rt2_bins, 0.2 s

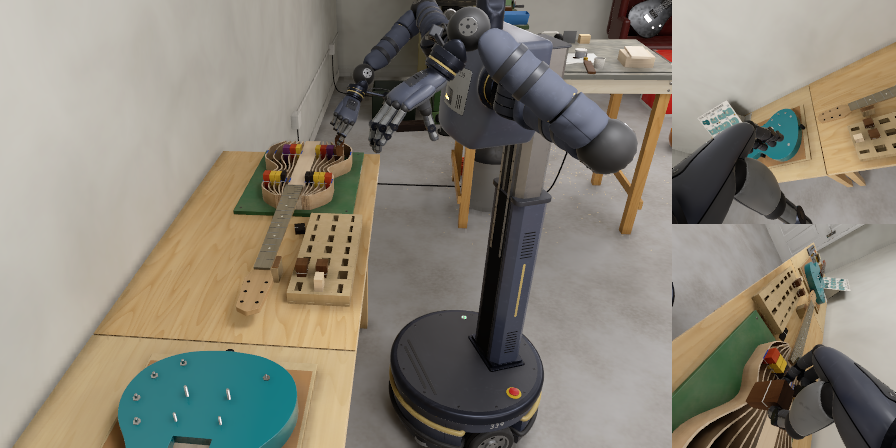R 349 -371 157, 40 -15 -91, 35 94 0, 15, tips 15 26 124, 15 68 125, 6 45 63, -10 42 56, -22 42 51. L 399 382 463, 0 0 -100, -100 0 0, 96, tips 15 12 123, 21 -106 124, 4 -106 125, -13 -107 122, -28 -104 102. Base. Camera 739 1315 877, -18 -84 -52, -97 23 -3

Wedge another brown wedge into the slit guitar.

0 113 95 128 128 128 128 255 128 128 128 128 128 128 128 128 128 128 128 128 128 128 128 128 128 128 128 128 128 0 128 128 128 128 128 128 128 128 128 128 128 128 128 128 128 128 128 128
